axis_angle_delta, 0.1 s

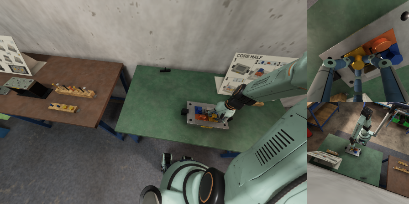R 341 -133 890, 1 1 -100, 87 49 1, 22, tips 0 -18 145, 17 10 146, -17 10 146. Base. Camera 39 220 1506, 49 7 -87, 15 -99 0

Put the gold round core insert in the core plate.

position: -0.1 0.2 -0.4; gripper: 0.7; thumb: 0.0 2.1 -1.2; index: -3.1 -1.6 -2.1; middle: 3.0 -1.5 -2.2
